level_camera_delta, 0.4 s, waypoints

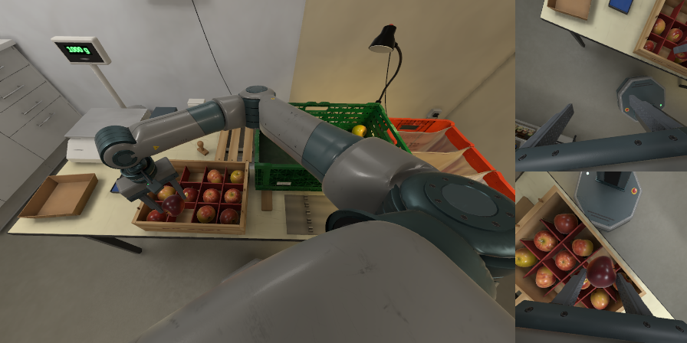R -282 520 246, 0 100 0, -78 0 -63, 68. L -538 333 -27, 0 100 0, 88 0 48, 128. Base. Head -29 55. Camera 681, 0 82 58, 100 0 0

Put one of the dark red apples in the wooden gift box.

R500536501500500500494 L500500500 B500500500 E500499
